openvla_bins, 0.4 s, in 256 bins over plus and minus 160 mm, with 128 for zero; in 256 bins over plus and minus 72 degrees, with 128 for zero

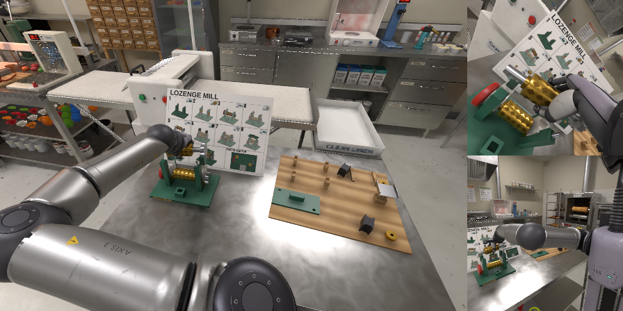R -171 -5 702, -4 63 78, 23 -75 62, 13, tips 12 26 103, 24 53 104, 3 50 103, -10 54 101. Base. Head -78 40. Camera 602, 0 -76 -65

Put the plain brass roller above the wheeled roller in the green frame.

127 130 130 130 126 136 0 128 128 128 128 127 128 128 128 128 128 128 128 128 128 128 128 128
